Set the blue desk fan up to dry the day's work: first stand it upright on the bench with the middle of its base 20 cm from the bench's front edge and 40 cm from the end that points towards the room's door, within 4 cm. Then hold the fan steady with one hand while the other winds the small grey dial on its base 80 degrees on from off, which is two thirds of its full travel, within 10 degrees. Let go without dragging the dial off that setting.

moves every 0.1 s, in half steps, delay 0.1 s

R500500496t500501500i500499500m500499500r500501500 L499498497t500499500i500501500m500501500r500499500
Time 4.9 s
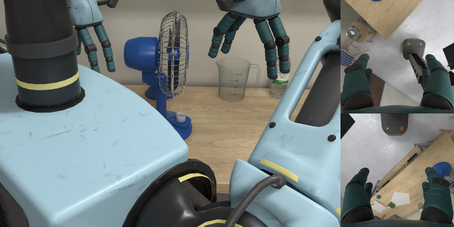C529 R536561413500600500431500573112t519434631i519566631m481566631r481434631e551521339 L456575442500600500568500427112t519566631i519434631m481434631r481566631e384532421

R501500498502504504500t500512500i500488500m500488500r500512500 L502500504501500494500t500488500i500512500m500512500r500488500
R504504505506510513500 L506502513505500484500
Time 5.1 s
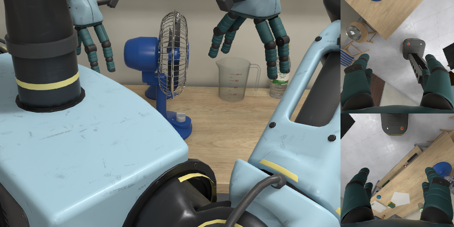C529 R537561413499600500432499574102t519441632i519560632m481560632r481440632e551521338 L457575443502600500569499427103t519559632i519440632m481440632r481560632e384532421

R506506510508518521500t500511499i500489499m500489499r500511499 L510506527507502472500t500489500i500511500m500511500r500489500
R510508515512524528500t500511499i500490499m500490499r500510499 L511508537508502463500t500489500i500511500m500511500r500489500
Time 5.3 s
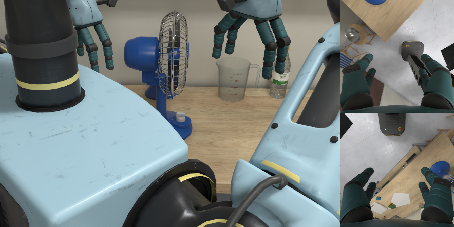C529 R537562414494600503435494576092t519446631i519554631m481554631r481446631e553522338 L457575445508600502568496427093t519554631i519445631m481445631r481555631e382535420

R511510516512528530500t500512500i500489500m500489500r500511500 L511510544509504457500t500489500i500511500m500511500r500489500
R511510516514528531500t500513500i500488500m500488500r500512500 L509510547510506455500t500497500i500505500m500505500r500495500
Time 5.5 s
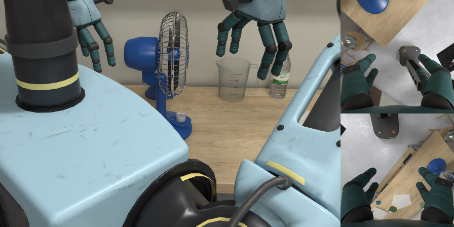C529 R538562416485599507443486581079t519454631i519548631m481548631r481452631e556524337 L459576449521598503566489426079t519547631i519451632m481451632r481549632e379538417

R513512517513530533500t500506500i500488500m500488500r500512500 L508510549512508456500t500487499i500522499m500522499r500478499
R512512519513530533500t500505500i500495500m500495500r500505500 L508510549514508457500t500497500i500504500m500504500r500496500
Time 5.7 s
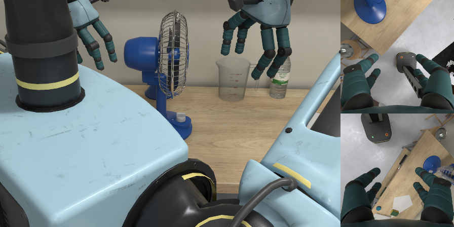C529 R538564418477596513452477585065t519460631i519541631m481541631r481459631e559526336 L460577454534594505562482424071t519544631i519457632m481457632r481543632e376540414

R512512519512530535500t500504500i500495500m500495500r500505500e531526486 L508512549515510458500t500484498i500522497m500522497r500478497
R511512520512528535500t500505500i500494500m500494500r500506500 L508512549515510458500t500504500i500494500m500494500r500506500
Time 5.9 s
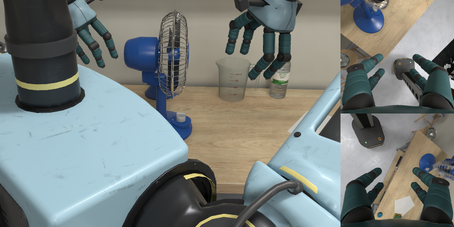C529 R539565420468593518462470588061t519462631i519539631m481539631r481461631e562529335 L461578458546589508558477422057t519538631i519465631m481465631r481536631e374542411

R512512519510528534500t500514498i500478497m500478497r500522497 L509512547518510457500
R511514520510528534500t500506499i500492499m500492499r500508499 L510512546520508458500
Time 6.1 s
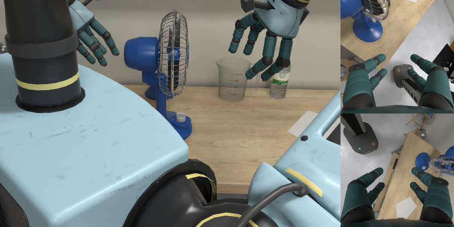C529 R540566422461589524474464589048t519467631i519532631m481532631r481468631e565531333 L463579463557581509551473419061t519540631i519463632m481463632r481537631e372544409

R511514520510528534500t500497500i500504500m500504500r500496500 L510512546523508460500
R511514520510530534500t500492501 L511512544525506461500
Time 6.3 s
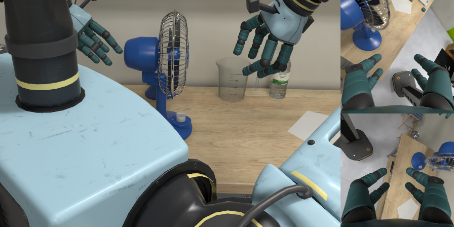C529 R541567425453582532488458590047t519468630i519531631m481531631r481469631e567534332 L464580468569571513544472415069t519543631i519458632m481458632r481542632e371547408

R513514521509530536500 L512512542527504462500
R512514523509528536500 L514512543527500462500
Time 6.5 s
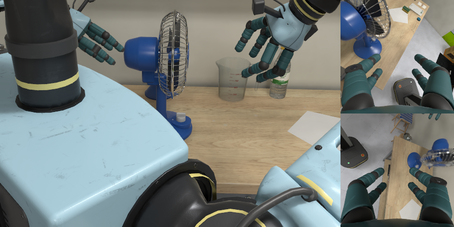C529 R542568427449578537498456590054t519465631i519535631m481535631r481465631e570537330 L465581471575564516541473413069t519543631i519458632m481458632r481542632e370550407

R512514523509528536500e525548489 L515510541528498463500
R512516523509528533500 L516510540530494464500
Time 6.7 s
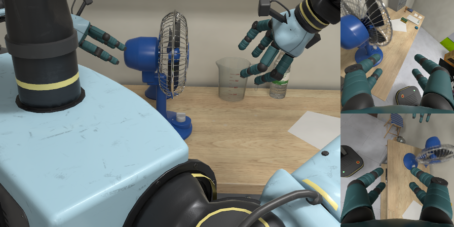C529 R543569429444571543510454588055t519464631i519536631m481536631r481464631e572541329 L467582475582553521538476411069t519543631i519458632m481458632r481542632e370554407

R512516523508530535500 L516510540531488467500
R512516523508530535500e520558489 L517510538530482469500
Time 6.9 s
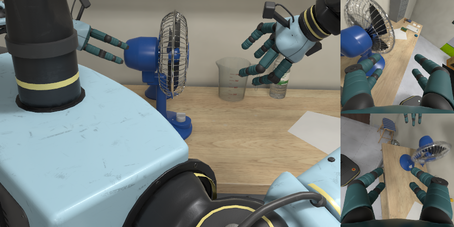C529 R544571432442564550523454586056t519464631i519536631m481536631r481464631e574545328 L469583479587542527538480410069t519543631i519458632m481458632r481543632e369557407

R512516523509530536500e519556488 L517510538530478473500
R513518526509530536500e515554490 L518510536529474475500
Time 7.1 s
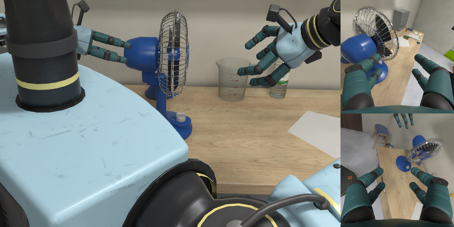C529 R545572435440557557535455582056t519464631i519536631m481536631r481464631e575550327 L470583483588531535542484410069t519543631i519458632m481458632r481543632e369561407

R513518526508530535500 L516510535527470478500
R512516528508530535500 L517510533526466480500
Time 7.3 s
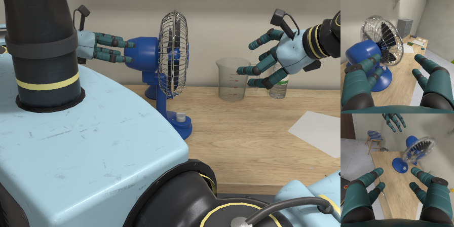C529 R546573438440549563547458577056t519464631i519536631m481536631r481464631e576554326 L472584487587522545548488413070t519543631i519458632m481458632r481543632e370565408

R511518525509530533500e509552493 L517510533524462484500
R512518528509530533500e504560493 L518508532520460486500
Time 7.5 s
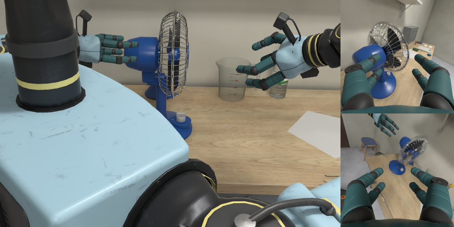C529 R547575440441541570558461572056t519464631i519536631m481536631r481464631e577558325 L474585490582513555557491418070t519543631i519458632m481458632r481543632e371567410

R512518528509530533500e502554497 L518506529517458491500
R512518528508530535500e499548497 L519506527515456495500
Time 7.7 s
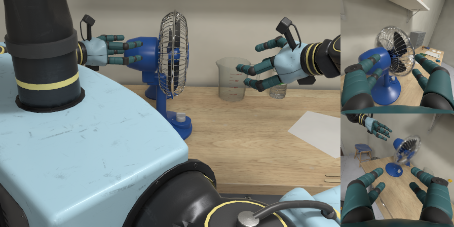C529 R548576443444534576568466565056t519464631i519536631m481536631r481464631e577563325 L475585494575507565566493425070t519543631i519457632m481457632r481543632e372565414

R512518528508530535500 L518506525513456498500
R512518528508530535500 L517502522511458502500
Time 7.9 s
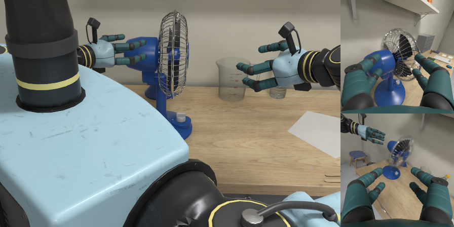C529 R549578446448527581577473558056t519464631i519536631m481536631r481464631e577567325 L477586497566504575575495434070t519543631i519457632m481457632r481543632e375564419

R509518528509530533500 L513500517507464504500
R509518528509530533500 L511498513506472506500
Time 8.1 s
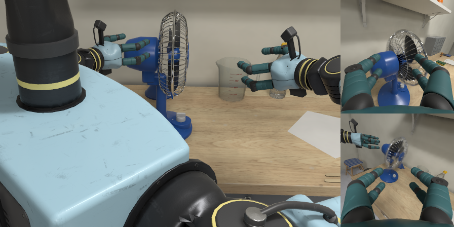C529 R550580449453520586584480550056t519464631i519536631m481536631r481464631e577570325 L478586499557502582582498443070t519543631i519457632m481457632r481543632e379563424

R508516526509528533500 L508496507504480505500
R509514524508526530500
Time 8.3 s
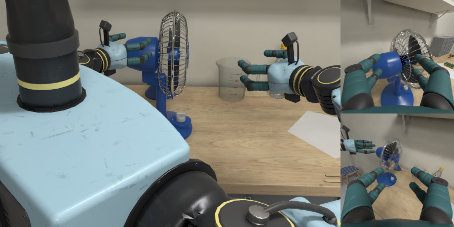C529 R552581453461512591591489540056t519464631i519536631m481536631r481464631e576574325 L479586500551502586586500449070t519543631i519457632m481457632r481543632e381563427

R508512521508524526500
R506510517507520520500
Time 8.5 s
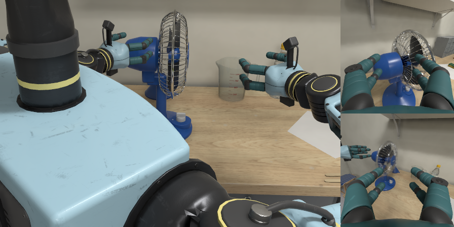C529 R553582455466507594594496534056t519464631i519536631m481536631r481464631e575577326 L479586500550502587587500450070t519543631i519457632m481457632r481543632e382563428

R504506509504514514500
hold
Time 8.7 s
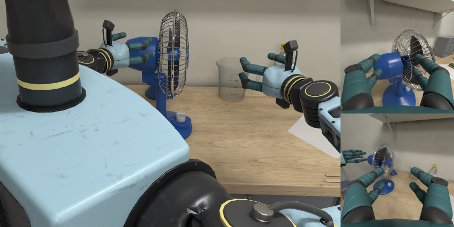C529 R553583456470505595595499531056t519464631i519536631m481536631r481464631e574579327 L479586500550502587587500450070t519543631i519457632m481457632r481543632e382563428

R501500498501502503500
hold
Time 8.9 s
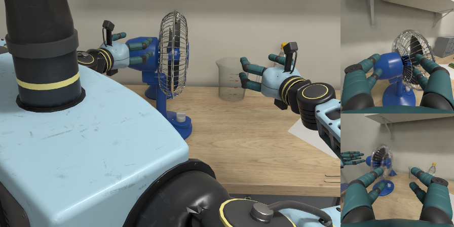C529 R553583456470505595596500530056t519464631i519536631m481536631r481464631e574579327 L479586500550502587587500450070t519543631i519457632m481457632r481543632e382563428

hold
hold
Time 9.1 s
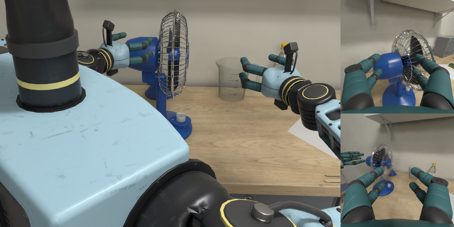C529 R553583456470504595595500530056t519464631i519536631m481536631r481464631e574580327 L479586500550502587587500450070t519543631i519457632m481457632r481543632e382563428

hold
R499498495
R497496494 L500496493
hold
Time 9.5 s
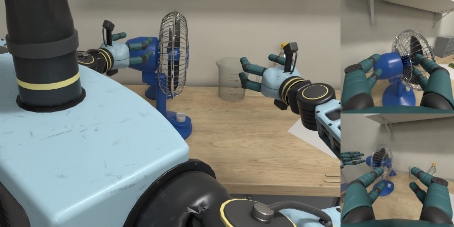C529 R553583456470504595595500530056t519464631i519536631m481536631r481464631e574580327 L479586500550502587587500450070t519543631i519457632m481457632r481543632e382563428

R499496495
hold
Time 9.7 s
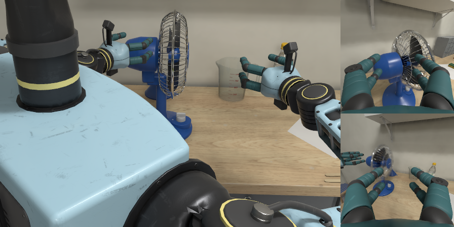C529 R553583456470504595596500530056t519464631i519536631m481536631r481464631e574579327 L479586500550502587587500450070t519543631i519457632m481457632r481543632e382563428

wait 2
R500502496 L499504497
R500512496e496522502 L499512497e502516501
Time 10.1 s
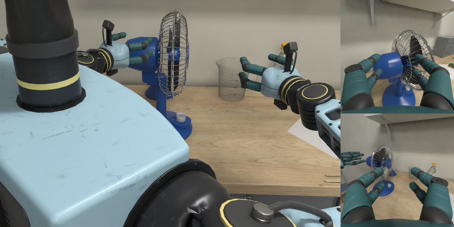C529 R553583456470505595595500530056t519464631i519536631m481536631r481464631e574579327 L479586500550502587587500450070t519543631i519457632m481457632r481543632e382563428

R500524496e496534502 L499524497e502528501
R499536497e496546502 L500534496e502542501
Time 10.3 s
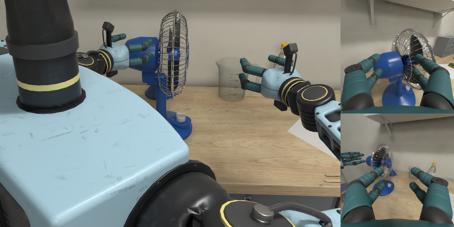C529 R553585456470505595595500530056t519464631i519536631m481536631r481464631e574582327 L479588500550502587587500450070t519543631i519457632m481457632r481543632e382565428

R499544497e496550502 L500544496e502546504
R499556497e495558501 L500554496e504546505
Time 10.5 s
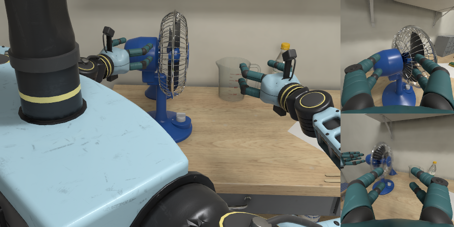C529 R553589456470505595595500530056t519464631i519536631m481536631r481464631e573586327 L479592500550502587587500450070t519543631i519457632m481457632r481543632e382569428

R499554497e496556502 L499552497e504546505
R499554497e496558502 L499554497e504550505
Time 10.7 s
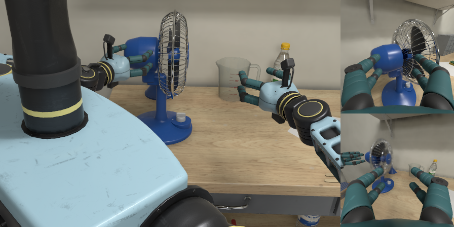C529 R553594456470505595595500530056t519464631i519536631m481536631r481464631e573591327 L479597500550502587587500450070t519543631i519457632m481457632r481543632e382573428

R500550496e499554502 L499550497e502552504
R500550496e499554502 L499552497e502554504
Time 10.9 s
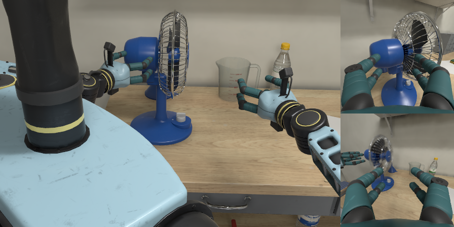C529 R553600456470505595595500530056t519464631i519536631m481536631r481464631e573596327 L479603500550502587587500450070t519543631i519457632m481457632r481543632e382577428

R500550496e499554502 L500550496e502554501
R499552497e499554502 L500550496e503554502
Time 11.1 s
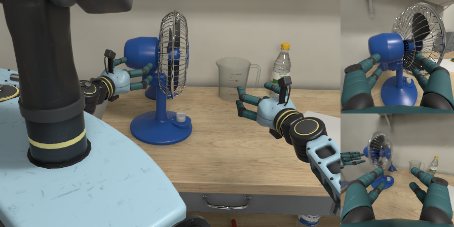C529 R553603456470504595595500530056t519464631i519536631m481536631r481464631e573601327 L479606500550502587587500450070t519543631i519457632m481457632r481543632e382582428

R499552497e499556502 L500552496e502554501
R499554497e499556502 L499554497e502556501
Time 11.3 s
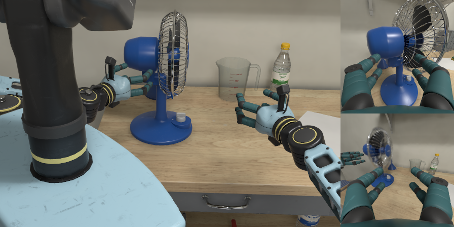C529 R553609456470504595595500530056t519464631i519536631m481536631r481464631e573605327 L479612500550502587587500450070t519543631i519457632m481457632r481543632e382587428

R500554496e499556502 L499552497e502558501
R500554496e499556502 L499552497e502556504
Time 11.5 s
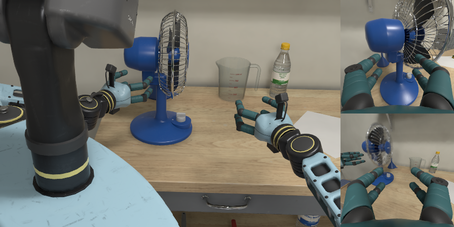C529 R553613456470504595595500530056t519464631i519536631m481536631r481464631e573610327 L479616500550502587587500450070t519543631i519457632m481457632r481543632e382592428

R500552496e499556502 L499552497e502554504
R499552497e499556502 L499554497e502554504
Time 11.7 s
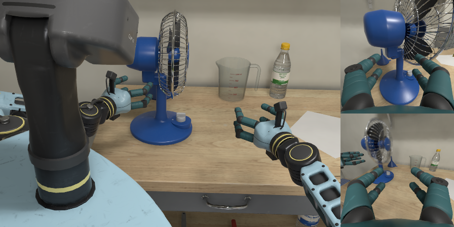C529 R553618456470504595595500530056t519464631i519536631m481536631r481464631e573615327 L478621500550502587587500450070t519543631i519457632m481457632r481543632e382597428

R499554497e498558503 L499554497e502556504
R499554497e499558502 L499552497e502558501
